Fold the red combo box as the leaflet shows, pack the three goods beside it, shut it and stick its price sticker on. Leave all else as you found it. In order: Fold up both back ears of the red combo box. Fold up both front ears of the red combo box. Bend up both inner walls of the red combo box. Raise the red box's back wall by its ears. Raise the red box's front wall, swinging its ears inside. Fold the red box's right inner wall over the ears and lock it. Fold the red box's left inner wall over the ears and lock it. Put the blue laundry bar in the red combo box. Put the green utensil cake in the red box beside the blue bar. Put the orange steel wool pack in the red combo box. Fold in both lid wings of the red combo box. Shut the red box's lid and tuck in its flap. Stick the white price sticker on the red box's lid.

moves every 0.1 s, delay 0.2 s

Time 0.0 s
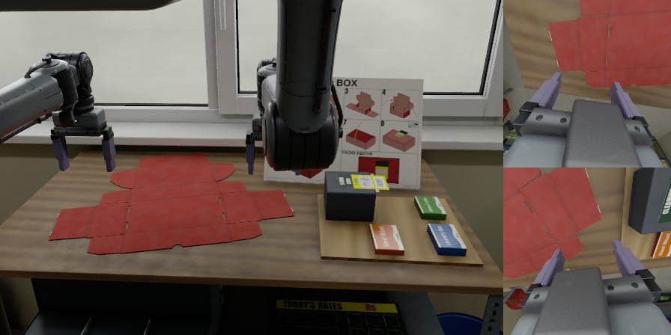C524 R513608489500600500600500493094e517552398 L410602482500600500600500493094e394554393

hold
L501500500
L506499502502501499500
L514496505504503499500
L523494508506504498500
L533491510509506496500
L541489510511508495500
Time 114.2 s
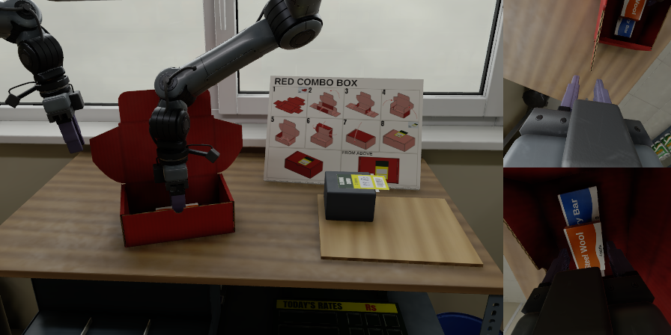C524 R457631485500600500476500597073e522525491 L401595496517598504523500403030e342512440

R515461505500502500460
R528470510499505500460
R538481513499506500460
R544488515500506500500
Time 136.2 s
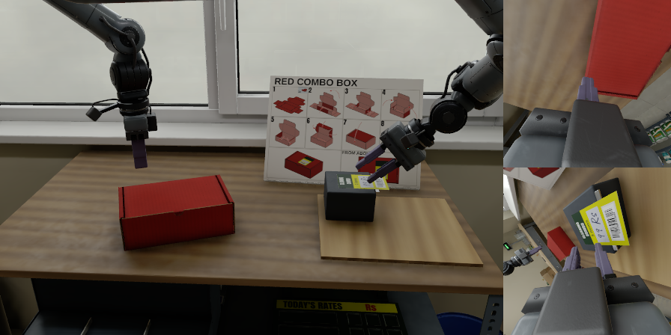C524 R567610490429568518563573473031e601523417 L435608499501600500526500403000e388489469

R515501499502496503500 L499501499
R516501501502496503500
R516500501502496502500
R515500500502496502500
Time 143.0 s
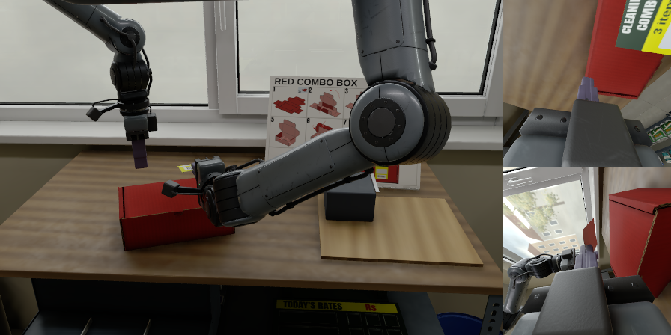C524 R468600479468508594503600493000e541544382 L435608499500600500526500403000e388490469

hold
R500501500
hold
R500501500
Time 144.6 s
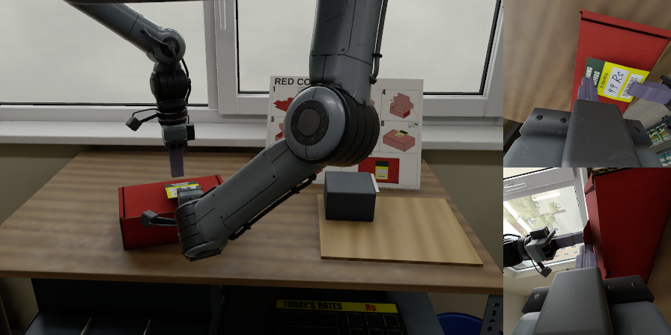C524 R464615477474507596502600493000e526547389 L457614497500600500527500404000e406498471

L500505501
R500499500 L500503500
R500498500 L500503500
R500498498
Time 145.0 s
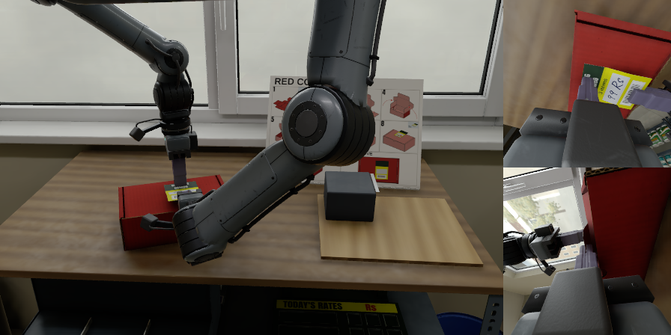C524 R464616477474507596502600493000e526548391 L458619497500600500527500404000e408501470

R502500491
R503500483
R504499475
R505498473
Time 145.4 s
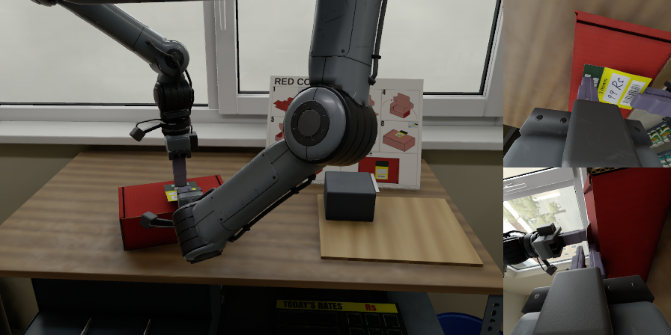C524 R464615476474507596502600493012e527547390 L458619497500600500527500404000e408501470

R505494476
R504491479
R502494486
hold
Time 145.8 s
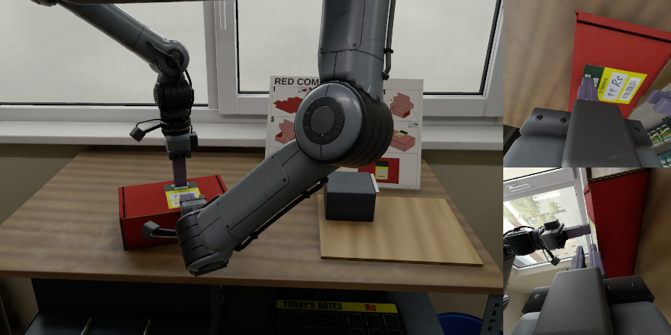C524 R467614466474507596502600493013e530545383 L458619497500600500527500404000e408501470

hold
R508496499498500500540 L501494493500500500540
R517491498495500499540 L502486485
R524487496492500498540e539492485 L505488473501500500500e493492503
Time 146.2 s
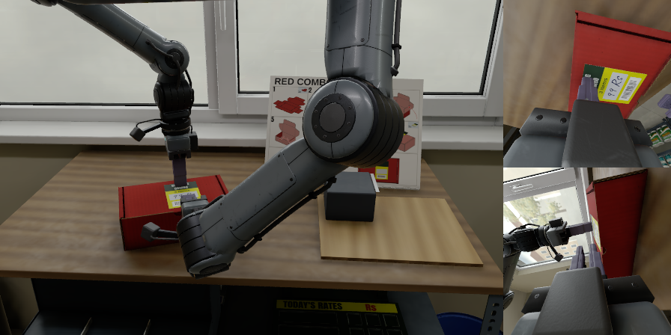C524 R468612462474507596502600493013e531543381 L458619497500600500527500404000e408501470

R528484496490500498540e544489485 L506496465502500500500
R531483495489500499540 L505505469
R530483494489500499527 L503511479
R529482496490500498500 L502510491
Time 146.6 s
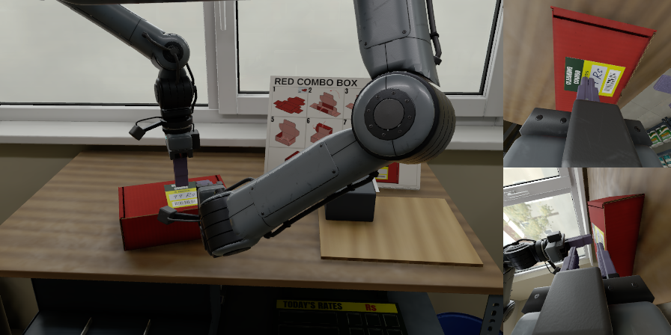C524 R477607462474519595505598482044e548540376 L461615486500600502527502404007e405499471

R529482496490500498500 L501507498500500501500
R525486497492500499500 L500505500
R519490497494500499500 L500504500
R509494498 L499503500
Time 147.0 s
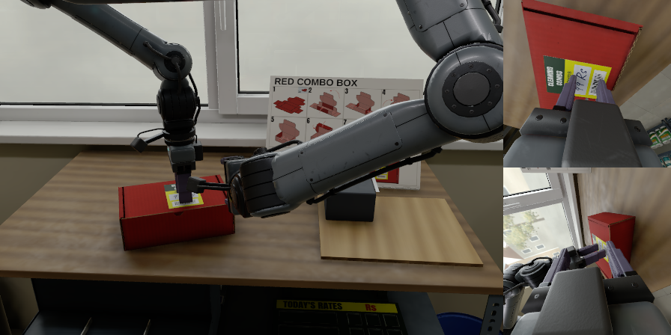C524 R491599461475535590509593466071e565532372 L462619481499600502527502404040e406502469

hold
L499503500500500500500
hold
hold
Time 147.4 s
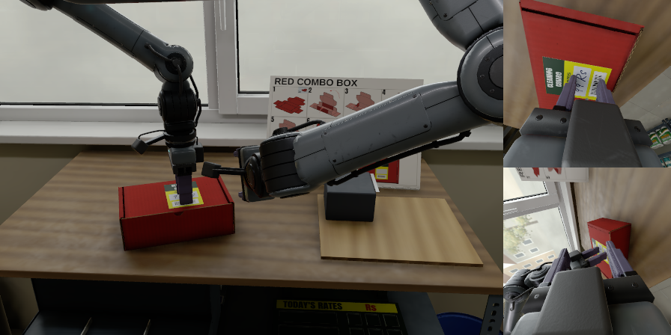C524 R496596461475541588511591461071e570528371 L462620481499600503527503404040e406503469

L499490500500500500530
L496478500
L484469501499497500500
L470468499499494500500e466476505
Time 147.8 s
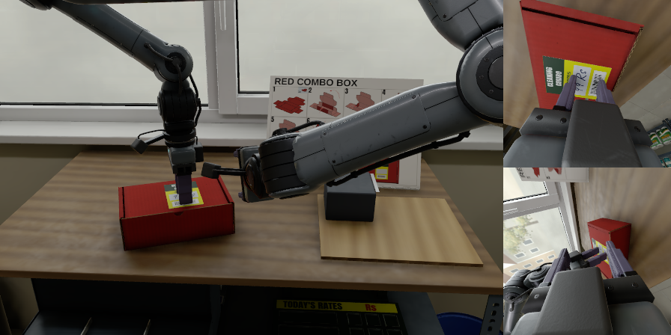C524 R496596461476540588511591461071e570528371 L462618480499600503527503404040e406502469

L459473498499491500500e457478500
R500500500 L452479497499490500500e451482494
L449482497499489499500e450481490
L449483498499489499500
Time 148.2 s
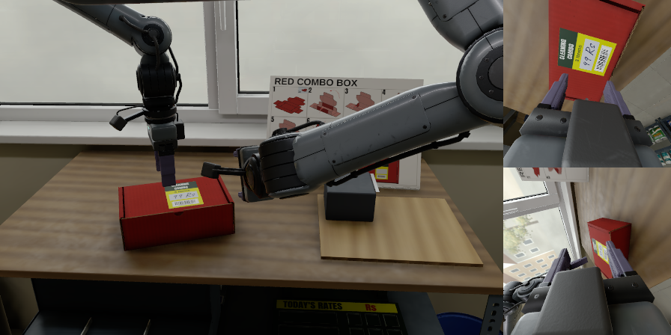C524 R496596461475540588511591461071e570528371 L451605479499600502535503406070e391493469

L449483498499490500500
L451483497498490500500
L460486498499491500500
L471490499499494500500e476486486
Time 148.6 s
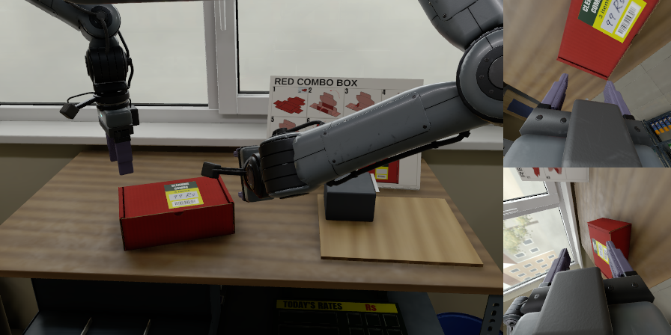C524 R496596461475540588511591461071e570528371 L428597475500600501550501413070e369485461

L485495499499497500500e489492493
hold
hold
hold
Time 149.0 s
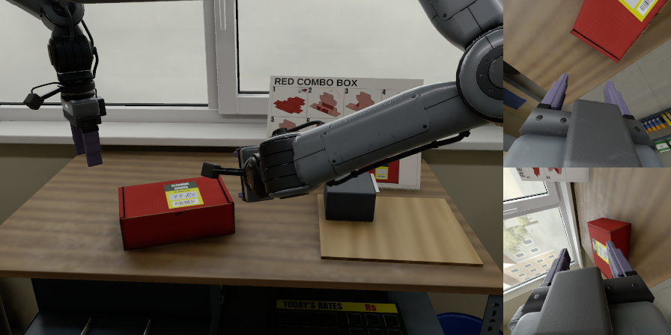C524 R496596461475540588511591461071e570528371 L415592473501600500558500419070e358479453

hold
hold
hold
hold
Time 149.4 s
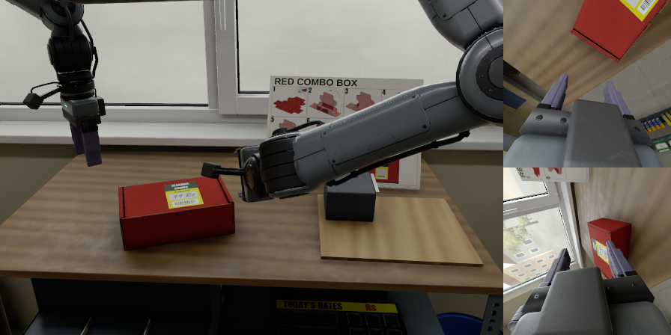C524 R496596461476540588511591461071e570528371 L415592473500600500558500419070e358479453

hold
hold
hold
hold
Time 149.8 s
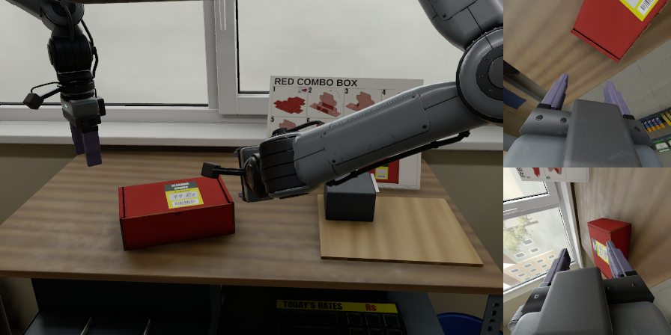C524 R496596461476540588511591461071e570528371 L415592473500600500558500419070e358479453

hold
hold
hold
hold
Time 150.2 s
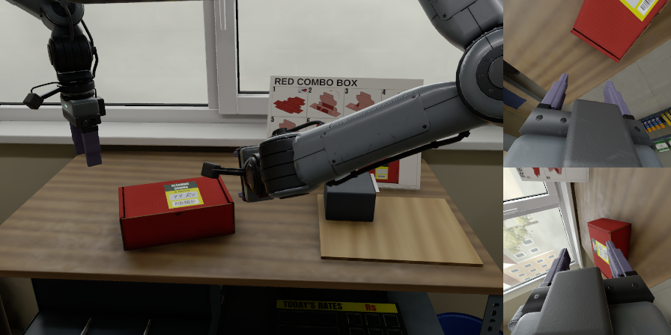C524 R496596461476540588511591461071e570528371 L415592473500600500558500419070e358479453

done
